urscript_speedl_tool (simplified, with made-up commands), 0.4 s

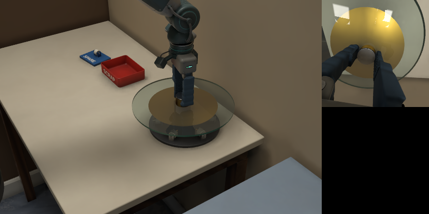R 46 677 1020, -1 100 0, -33 0 94, 43. Base. Camera 777, -1 58 82, 100 2 0

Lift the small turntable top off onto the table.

speedl(in_tool([0.190, 0.076, -0.033, 0.00, 0.00, 0.00]), a=5)
rq_move(162)
set_base([0.000, 0.000, 0.000])
